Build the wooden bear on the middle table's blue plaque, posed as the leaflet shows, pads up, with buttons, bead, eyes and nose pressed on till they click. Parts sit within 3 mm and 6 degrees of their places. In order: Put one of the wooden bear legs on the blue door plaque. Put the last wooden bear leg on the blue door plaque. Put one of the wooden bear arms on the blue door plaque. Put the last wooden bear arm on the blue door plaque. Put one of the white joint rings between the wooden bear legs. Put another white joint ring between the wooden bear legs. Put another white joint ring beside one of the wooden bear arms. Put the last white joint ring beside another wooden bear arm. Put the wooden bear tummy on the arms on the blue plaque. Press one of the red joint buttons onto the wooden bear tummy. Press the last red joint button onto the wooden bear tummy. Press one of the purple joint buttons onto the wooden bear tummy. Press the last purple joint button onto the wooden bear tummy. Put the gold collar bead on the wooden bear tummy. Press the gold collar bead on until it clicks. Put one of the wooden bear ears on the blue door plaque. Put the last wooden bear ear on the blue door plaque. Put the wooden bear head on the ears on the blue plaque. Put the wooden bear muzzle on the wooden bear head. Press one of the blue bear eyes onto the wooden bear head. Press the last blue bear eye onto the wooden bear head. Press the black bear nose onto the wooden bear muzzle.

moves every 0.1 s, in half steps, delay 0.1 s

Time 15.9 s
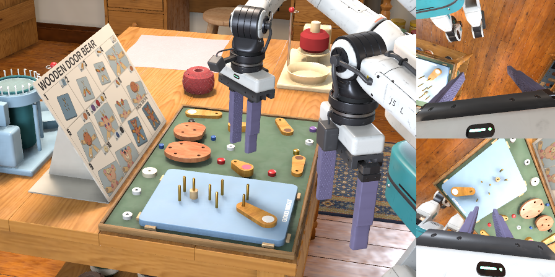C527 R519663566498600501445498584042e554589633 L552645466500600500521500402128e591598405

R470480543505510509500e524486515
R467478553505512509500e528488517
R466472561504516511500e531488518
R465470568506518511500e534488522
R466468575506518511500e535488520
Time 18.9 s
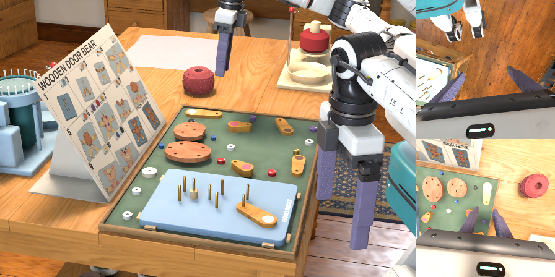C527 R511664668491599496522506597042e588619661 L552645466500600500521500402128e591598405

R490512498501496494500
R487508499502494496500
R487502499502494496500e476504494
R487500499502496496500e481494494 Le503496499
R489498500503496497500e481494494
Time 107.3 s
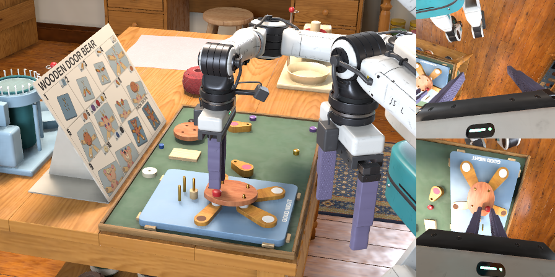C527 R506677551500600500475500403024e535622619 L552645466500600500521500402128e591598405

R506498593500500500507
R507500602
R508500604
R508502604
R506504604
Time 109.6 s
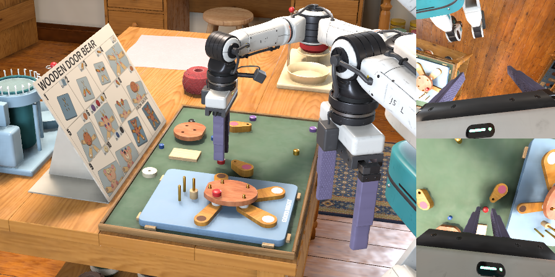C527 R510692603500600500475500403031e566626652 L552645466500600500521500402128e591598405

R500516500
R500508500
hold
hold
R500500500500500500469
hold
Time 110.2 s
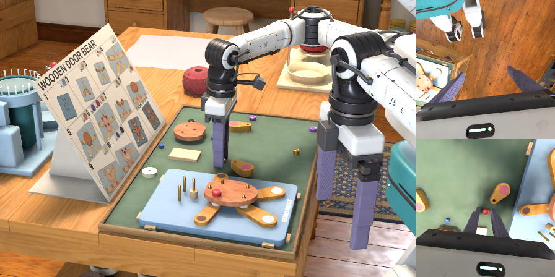C527 R510694603500600499475500403031e566627652 L552645466500600500521500402128e591598405

hold
hold
hold
hold
R500486500
R500468500
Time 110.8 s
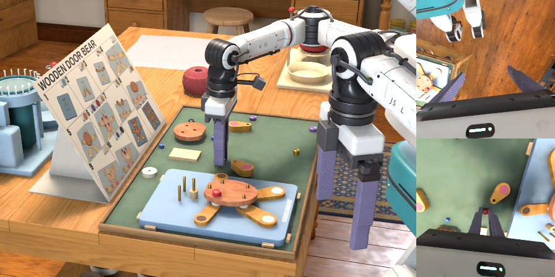C527 R510694603500600500475500403018e566626652 L552645466500600500521500402128e591598405

R500442496e493484497
R500424485e484478493
R501430454
R499446425
R499470405
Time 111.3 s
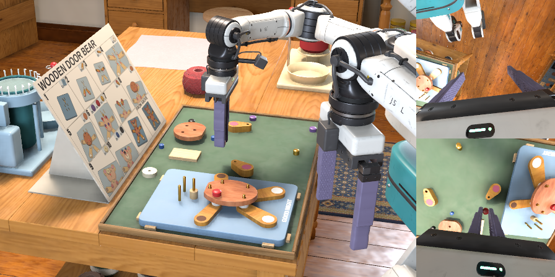C527 R510678596500600499475499403018e560622648 L552645466500600500521500402128e591598405

R500492397
R499500394
R499502396
R500506412e452496446
R500512432
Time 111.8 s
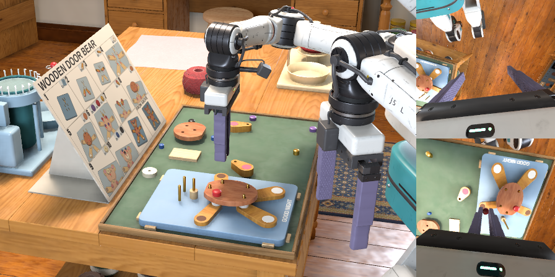C527 R509676568501600500475500403018e543622632 L552645466500600500521500402128e591598405

R498518460
R499524482
R501516494
hold
hold
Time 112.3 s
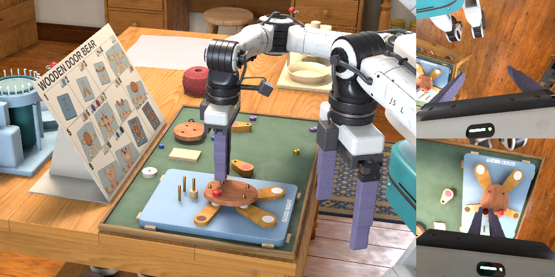C527 R509680560500600500475500403018e540624628 L552645466500600500521500402128e591598405

R499500502
hold
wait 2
R502504501
R501508503
R499510502
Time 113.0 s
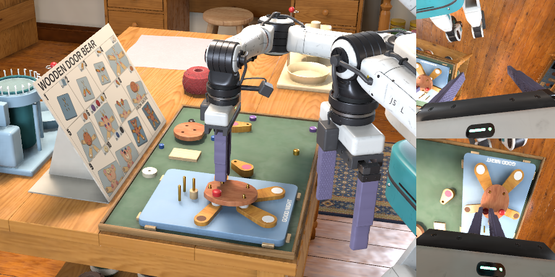C527 R509681560500600500475500403018e540624628 L552645466500600500521500402128e591598405

R500510500
R500510500
R500510500
R500506500
hold
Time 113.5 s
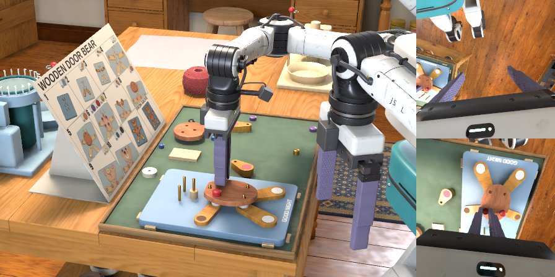C527 R509683560500600499475499403018e541625628 L552645466500600500521500402128e591598405

hold
R500510500
R500514500
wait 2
R502508501
R502506501
R502502501
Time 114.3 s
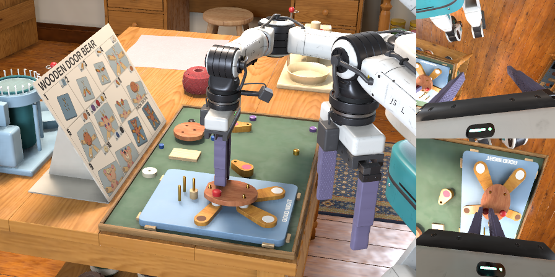C527 R509683560500600499475499403018e541625628 L552645466500600500521500402128e591598405

R502498501
hold
hold
R500498500500500500510
R500498500501500498507
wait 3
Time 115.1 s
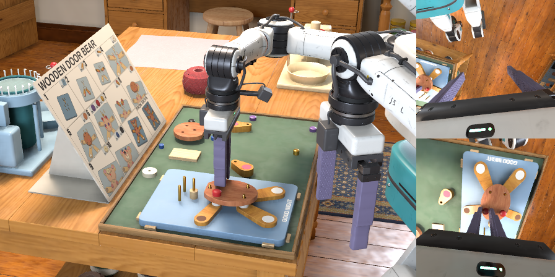C527 R509683560501600500475500403025e540625628 L552645466500600500521500402128e591597405

hold
R500498500
R500486500
R502474505
R505468522500506500500
R509470544500510500506
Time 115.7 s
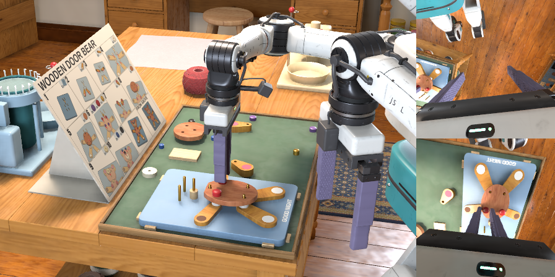C527 R510679561501600500475500403025e541623630 L552645466500600500521500402128e591598405

R515482568500512500500
R520496588500516500500
R521500599500520500500
R523500605500522500500
R523500605501524498500
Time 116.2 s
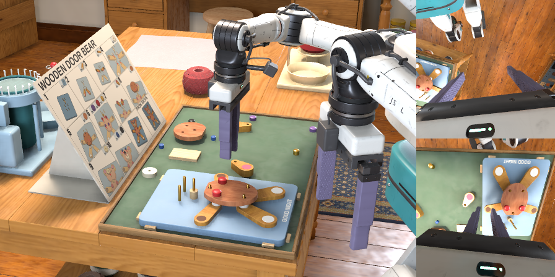C527 R514675581500600499462499408031e554623643 L552645466500600500521500402128e591598405

R523500605501524498500
R523500605503524499500
R524500603503526499500
R523500605500526500500
R523500605500526500500
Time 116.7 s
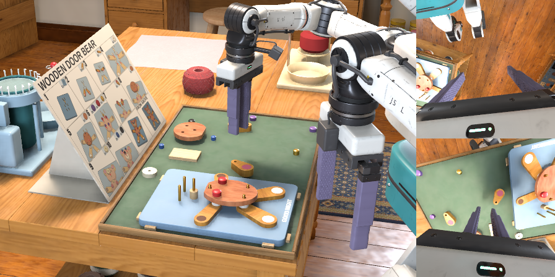C527 R520675610500600499441500419031e577622658 L552645466500600500521500402128e591598405

R523500605501526498500e571498519
R523500605503526499500e564502514
R523500605502524501500e559502509
R523500605500522500500e554500507
R522504602500522500500e545500503
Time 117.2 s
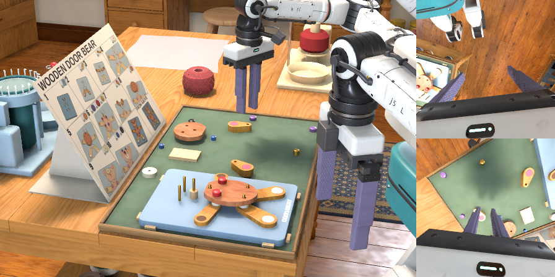C527 R527675639500600499423499436031e597621662 L552645466500600500521500402128e591598405

R520514597503520499500
R517538578503518499500
R511556553502516501500
R506552527502510501500
R502536510502506501500
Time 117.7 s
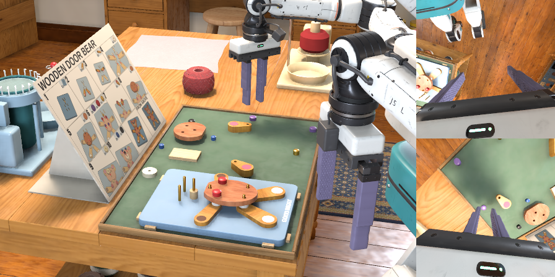C527 R532684663500600499412499452031e607620663 L552645466500600500521500402128e591598405

R499518502
R500506500
hold
hold
hold
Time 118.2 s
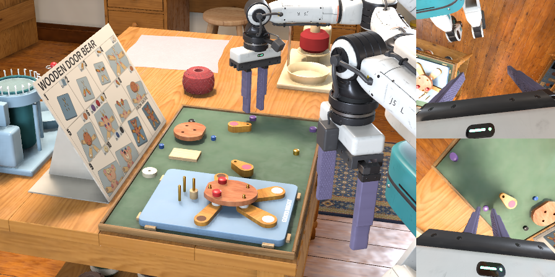C527 R532688663500600499412500453031e608620663 L552645466500600500521500402128e591598405

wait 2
R499506497
R499514497
R499522497
R501524498
R500522500
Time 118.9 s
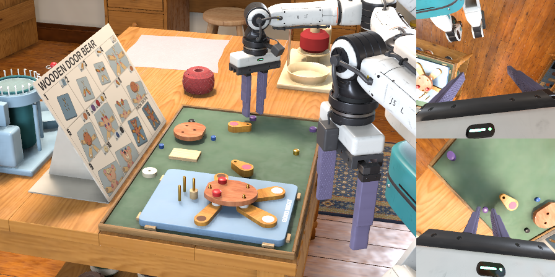C527 R532692663500600499412499453031e607620663 L552645466500600500521500402128e591598405

R500516500
R500508500
R500502500
hold
R500500500500500500469
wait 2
